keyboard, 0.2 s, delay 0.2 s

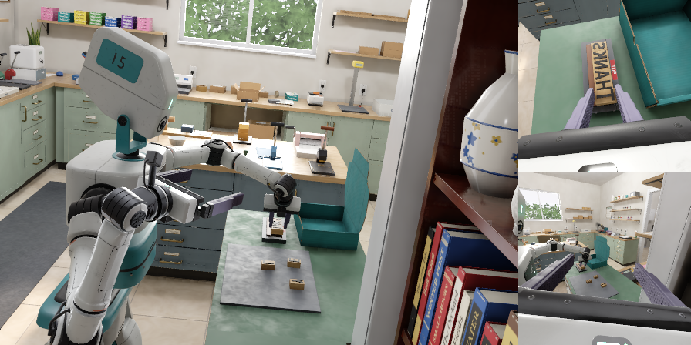R -63 374 1102, 52 7 85, 84 13 -52, 128. L 154 779 1925, 2 80 60, 100 0 -2, 44. Base. Camera 1704, 3 29 96, 99 -10 0

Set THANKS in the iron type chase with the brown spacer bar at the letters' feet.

L> f3 x8
